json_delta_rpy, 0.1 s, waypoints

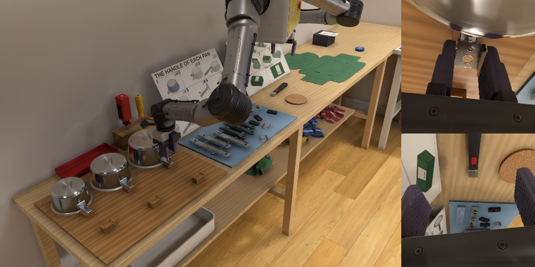R 29 -464 182, 1 14 -99, -100 6 0, 94. L 277 420 67, 0 0 -100, -33 -94 0, 28. Base. Camera -321 1497 865, 34 -79 -51, -93 -37 -4

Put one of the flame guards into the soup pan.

{"right": {"position": {"x": -0.3, "y": 0.1, "z": -0.1}, "rotation": {"roll": 0.1, "pitch": 0.1, "yaw": -0.4}}, "left": {"position": {"x": -0.1, "y": 0.2, "z": -12.3}, "rotation": {"roll": 0.1, "pitch": 0.0, "yaw": 0.0}, "grip": 0.00}, "base": {"forward": 0.0, "left": 0.1, "turn_left": 0.0}}
